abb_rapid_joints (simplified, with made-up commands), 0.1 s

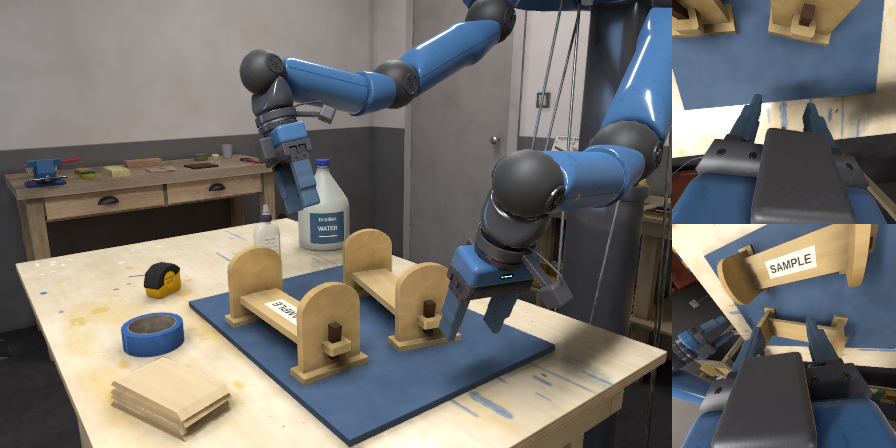R joints -6 61 40 21 -103 17, 708 -69 235, -10 34 -94, -12 -94 -33, 60. L joints 10 40 56 22 -105 -112, 631 232 105, -9 -39 -92, -96 26 -1, 60. Torso joints 805. Base. Camera 1161 676 412, -56 -80 -24, -82 58 -2
T_ROB_R: MoveAbsJ [-6.3,60.7,39.7,20.8,-103.0,16.8], v10, fine, tool0;
T_ROB_R: g_MoveTo 60.3;
T_ROB_L: MoveAbsJ [10.1,39.7,56.3,22.1,-104.6,-111.5], v10, fine, tool0;
T_ROB_L: g_MoveTo 60.4;
Set_torso [805.5];
Set_base [0.0,0.0,0.0];

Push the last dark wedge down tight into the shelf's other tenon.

Stop;
